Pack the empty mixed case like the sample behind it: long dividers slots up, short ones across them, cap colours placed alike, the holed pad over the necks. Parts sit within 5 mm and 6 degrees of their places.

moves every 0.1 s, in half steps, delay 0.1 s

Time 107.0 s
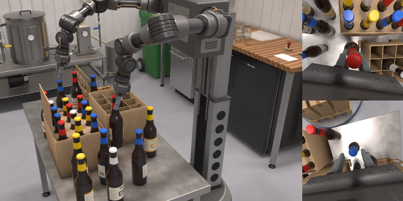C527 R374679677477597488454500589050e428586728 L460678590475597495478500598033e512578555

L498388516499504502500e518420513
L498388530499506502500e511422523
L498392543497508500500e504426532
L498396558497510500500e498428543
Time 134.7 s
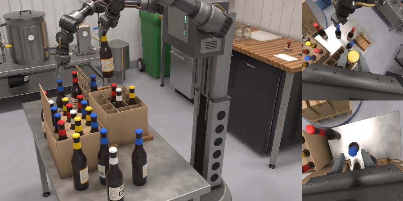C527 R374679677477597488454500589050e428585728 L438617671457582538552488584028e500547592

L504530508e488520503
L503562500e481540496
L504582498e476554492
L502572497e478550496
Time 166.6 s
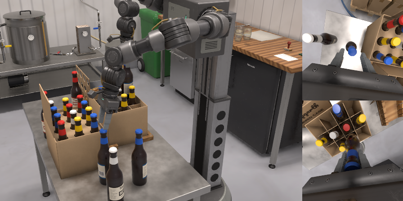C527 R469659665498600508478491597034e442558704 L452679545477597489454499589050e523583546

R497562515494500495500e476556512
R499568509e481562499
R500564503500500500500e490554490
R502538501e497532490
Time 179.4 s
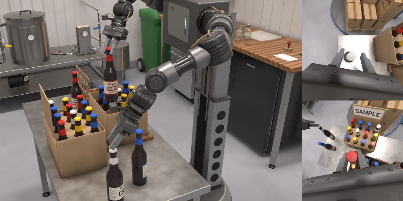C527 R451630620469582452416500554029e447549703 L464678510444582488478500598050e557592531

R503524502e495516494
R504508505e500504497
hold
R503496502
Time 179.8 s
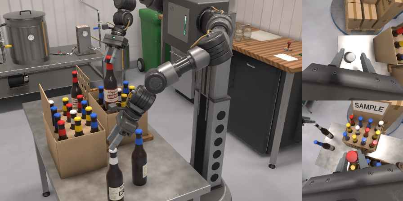C527 R451638620469582452416500554029e445554701 L463678510444582488478499598050e557592531

hold
hold
R502510501 L502510501
R501526498 L502524501
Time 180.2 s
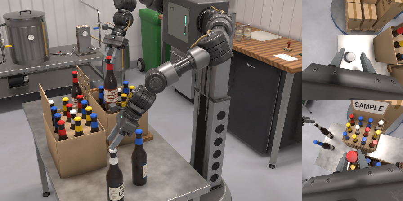C527 R451638620469582452416500554029e445554701 L463678510444582488478499598050e557592531

R500526493 L503542500
R497518488 L501552498
R497518493 L500546500
R500524500 L502532501500500500460
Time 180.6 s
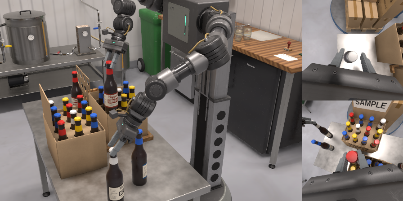C527 R451644618469582452416500554029e444559698 L464687510444582488478499598050e555597531

R503532507497500500500 L503516502500500500460
R505542511 L502506504499500502460
R506554509497500500500
R504564505496500502500e490550490 L500500500500500500465
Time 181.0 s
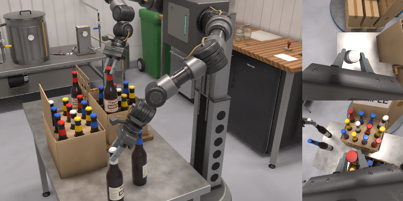C527 R451652618469582451416500554029e442565697 L464691510444582488478500598035e554600532

R502570504e491556489 L501500498
R500572503e491560491
R502580501e494564491
R502584501e496568492 L502496501
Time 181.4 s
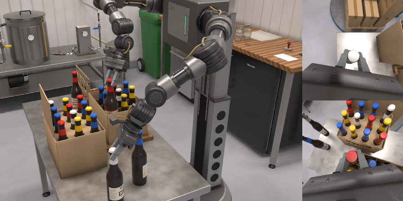C527 R451668619468581450416501554029e440578695 L464691510444582488478499598029e554600532

R502582501e499564492 L502478501
R502572501 L502452501
R503548502 L497414510
R502524504500500500521 L497388525499502502500
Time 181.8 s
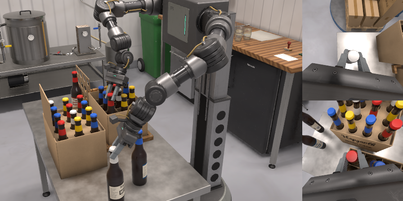C527 R451687618469581450416501554029e440593693 L464688509445582488478499598029e555597531

L493380540499504502500
L489388549499506502500e514440501
L484400560500506500500
R502496501 L482404566500506500500
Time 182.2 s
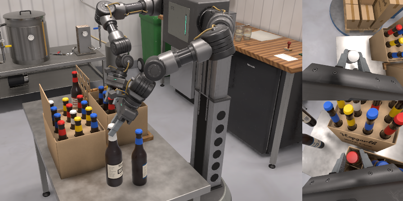C527 R451690618468581450416500554050e440595693 L463666516444582489481500598029e559585531

R502476501 L481406575500508503500
R502456504 L483410579500508503500
R497438510 L482410583499508502500
R489434522504504498500 L483412582499508502500
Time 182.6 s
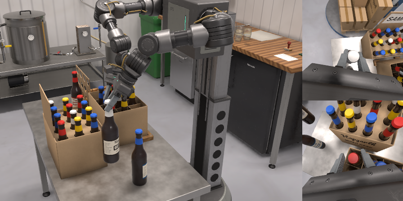C527 R451685618469581450416501554050e440592693 L459648531444582492485499599029e558576532

R473456544506510495500e490450527 L480416582499508502500e477448518
R456484564510516493500 L480416582500508500500e475444521
R445498583511520491500 L480418582500506500500e472446524
R438500593513522489500 L481422588499508502500e470450528
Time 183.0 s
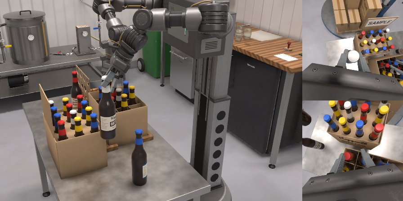C527 R445676626468584456420501560050e437582699 L455631548444582495491500600029e553565536

R439502594514522488500 L481442595499508502500e464458529
R439502594514522488500 L478464602499510502500e455466532
R440500593512522487500 L477482607500510503500e448474534
R439502591512522487500 L477492607502510501500e443476538
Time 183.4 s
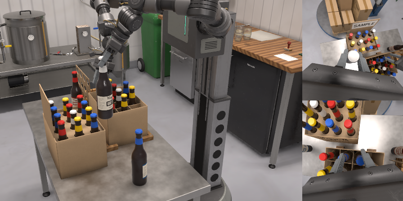C527 R431677646470590470431501572050e432579714 L450619568443582499497500600029e544556542

R438502593512522487500 L477496607500510500500e440478543
R439500594512522487500 L479496608500510500500e436482548
R440498593511524485500 L479494611499512502500e437480553
R442500594509524484500 L478492610500512500500e438480559
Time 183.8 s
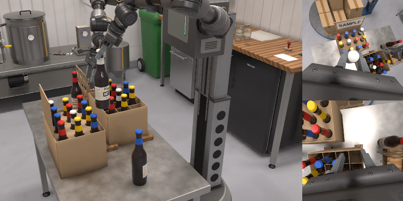C527 R418677666476595483444500583050e429577729 L444619591443582503505500600029e531552551

R442500594509522484500 L479494608500510500500e440482563
R442500591509522484500 L479494608500510500500e440486565
R441498588507522483500 L477494607499510502500e444488568
R443500589507522483500 L480494606500510500500e446490572
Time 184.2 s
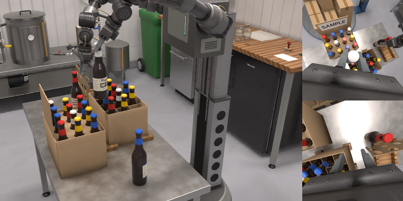C527 R404677686485599493459500591050e428577742 L438619615444582507513500599029e517548565

R445498586506522485500e499516532 L479494608502510501500e451490575
R451500578505520486500e498524523 L480494606502510501500e454492578
R465504556504514491500e499520512 L479492608499510502500e456494582
R481506530502508494500 L480492606499510502500e460496582
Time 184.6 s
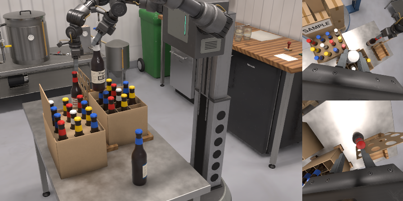C527 R392677704497600499474500597050e428580749 L433619638444582512520499598029e506547581

R492504514 L481494598502510501500e467500580
R497502508 L484494587502508501500e474502570
R500500503502502501500 L488494571499508502500e480502562
L492494556499506502500e486500549
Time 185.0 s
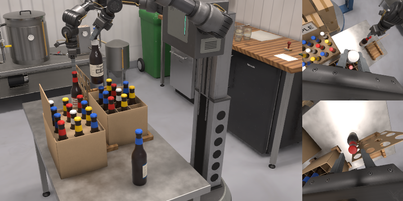C527 R389679709500600500478500598050e428582749 L428619660445582516527499596029e498547598

L495494538e491500533
L497494525502502501500e495500521
L500504510e497504508
L503520500e493512503
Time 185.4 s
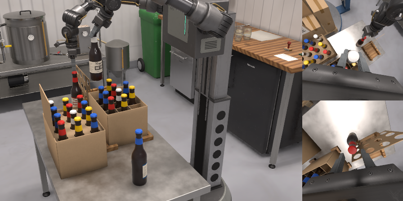C527 R389679709500600500479500598050e428582749 L426619669446582517530500595029e495548606

L504550498e484530498
L504576501e477546498
L504570501e481544496
L501546498e488528499
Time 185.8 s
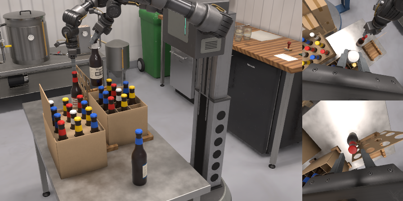C527 R389679709500600500479500598050e428582749 L426630670445582517530500595029e492554606

L503522500
L506508499
hold
hold
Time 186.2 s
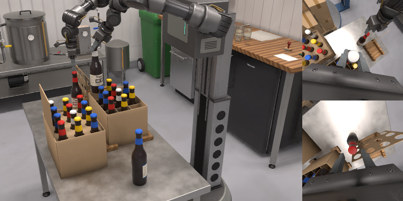C527 R389679709500600500479500598050e428582749 L425638669446582517530500595029e490559606

hold
hold
hold
hold
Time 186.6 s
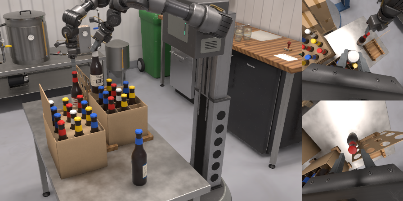C527 R389679709500600500479500598050e428582749 L425638669446582517530500595029e490559606

L506492499
hold
hold
hold
R500510500 L501514498
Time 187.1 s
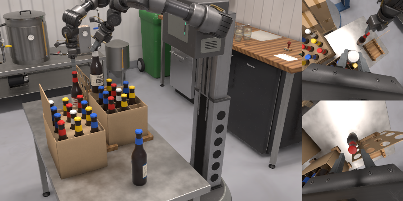C527 R389679709500600500479500598050e428582749 L426638669446582517530500595029e490559606

R502524501 L498530499
R503546500 L493530503
R501560498 L488518503
R500568500 L493518503
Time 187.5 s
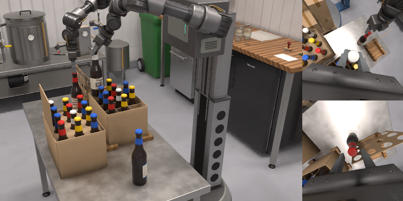C527 R389684709500600500479500598050e427586748 L425643669446582517530500595029e488563606

R502566501 L502524501499500502500
R503550500 L507532500
R502530501500500500460 L510542497500500503500
R503516500500500500460 L510554497502500504500
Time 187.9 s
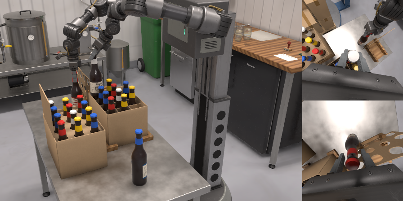C527 R389698709500600500479500598050e427595745 L424650670446582517530500595029e487568607

R501508498500500500460 L507564497502500504500
R501502498500500500466 L506570499e489548505
L504574498
L500580500
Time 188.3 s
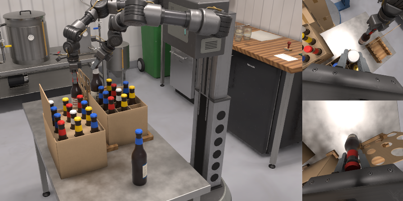C527 R389700709500600500479500598034e427597744 L425664670444581518530500595029e485578607

L500584500
L502582501
R502498501 L503572500e501572496
R502480501 L503548500e503556492
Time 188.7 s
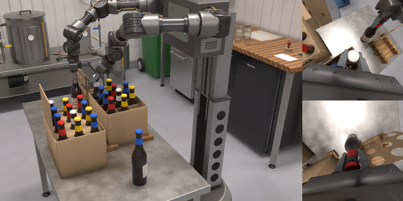C527 R389700709500600500479500598034e427597744 L424683670444581518530500595029e483592608

R501456498 L501526498500500500521
R502418497
R504384498 L506498499
R503376500499500502500
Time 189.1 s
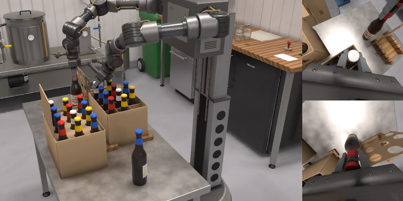C527 R389693709501600501479500598034e427591746 L424690670444581518530500595029e483600607

R501382498 L503494500
R501386498 L501476498
R505384496 L504456498
R515384493 L509440491500500497500
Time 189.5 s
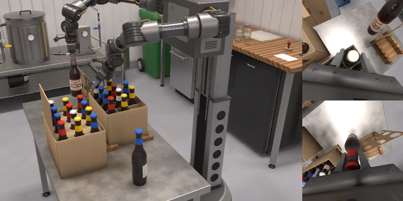C527 R389668709500600501479500598034e429576751 L424688670444581518530500595050e483599607

R527386490500502500500e521428508 L515434479498498496500
R541390485500504500500e527420507 L526454450497494493500
R551396480500506500500e533414506 L541484423497490490500
R563404474500506500500e534420507 L549498405497488488500
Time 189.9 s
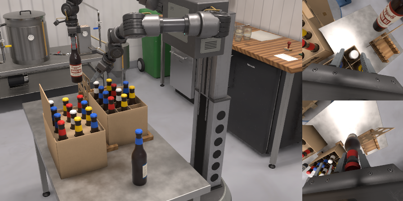C527 R393645708500600500480500598034e433561752 L427677664446583516528500596050e484589602

R574416469500508500500e537426507 L551502396498488486500
R588444467500510500500e530446509 L552502394498488486500
R599468465498510499500e520468510 L555502397496488485500
R603486463498510499500e511482505 L555500397496488485500
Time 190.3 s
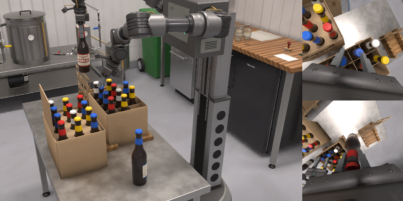C527 R409629702499600501486499599033e440546754 L437677643453588510520500598050e490585586

R603494463498510499500e506488495 L552500397497488483500
R603496463500510500500e505488486 L552502397497488483500
R603494461501512498500e505486476 L552502397499488484500
R601494459501512498500e505486466 L556502395499488484500
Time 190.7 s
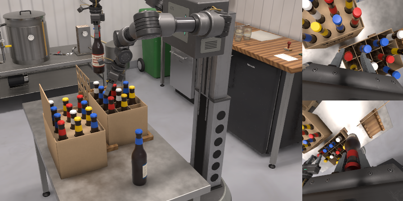C527 R430628695499600500494500600033e442543754 L449677621463593504511500599050e499582570

R596496463500510500500e506484465 L555502397499488484500
R583496471498508499500e507486466 L554500398498488486500
R568496478498506499500e509486467 L554500398498488486500
R550496482498504499500e507490473 L553500400501486486500
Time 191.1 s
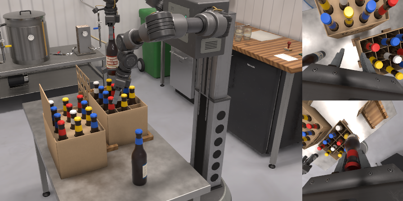C527 R450628687499600500501500600033e443540747 L461677598473596501502500600050e511579556

R535496486500504500500e504494478 L551500399502486484500
R519504491e499502484 L551500399502488484500
R508520496e492510487 L553500400501488486500
R503552500e480532480 L554500398501488486500e563510461
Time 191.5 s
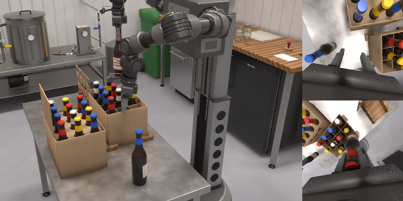C527 R458628684499600500504500600033e443539742 L472678576484599500492499600050e525578545

R502576501e470550473 L553500400501488486500e560514465
R502570501501500498500e474546474 L551500401501488486500
R501546498e484530481 L546500410501490486500
R503522500e493516490 L536502437500492490500
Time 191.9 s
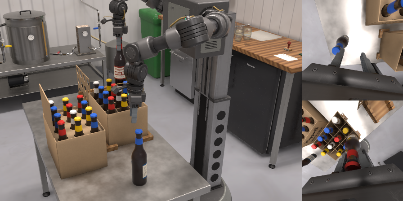C527 R458643684500600500504500600033e438548737 L483678555494600500483499598050e539579538

R503508502e498508496 L522504466501494496500
L512502484500498497500
L507502490500500497500
hold
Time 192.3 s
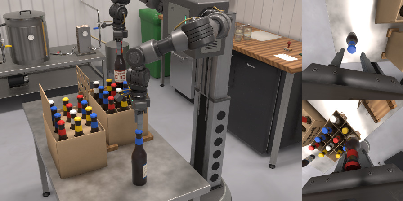C527 R459647684500600500504500600033e437551735 L489678545500600500479500598050e542580536

hold
hold
hold
R503510502 L502510501
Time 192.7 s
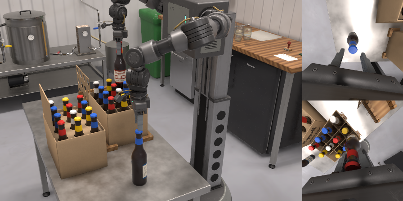C527 R458647684500600500504500600033e437551735 L489679544500600500479500598050e542580536

R505524504 L502524501
R505526511 L500546500
R505518514503500500500 L500562500
R505518511e496510495 L500568500
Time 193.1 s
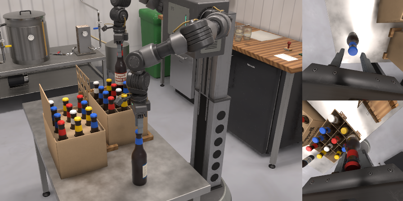C527 R459651685500600500504500600033e435555735 L489684544500600500479500598050e541583536

R503522502e494514491 L502564501e493554500
R501534498503500500500e491526481 L502552501e498548499
R501544496504500498500e490536473 L503534500499500502460
R500554497504500498500e490542473 L498516499499500502460
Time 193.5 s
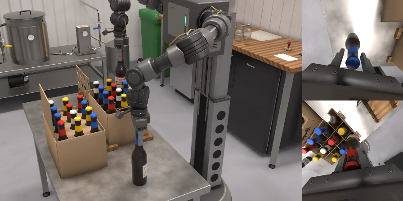C527 R459658686500600501504499600033e433560732 L489698545501600500479500598050e539594537

R498562499504500498500e489552475 L500508500500500500460
R500568500e488560479 L500502503500500500460
R502572501e490564476 L502500501500500500490
R503578502e491568481 L502500501500500500490
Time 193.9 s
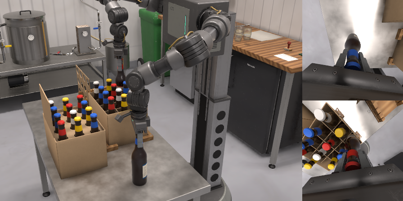C527 R459673685501600503504497600033e430572727 L489700544500600500479500598033e538595537

R503584502e494568481 L502500501502500501490
R503582502
R500570503 L500496500
R500546503 L502478501
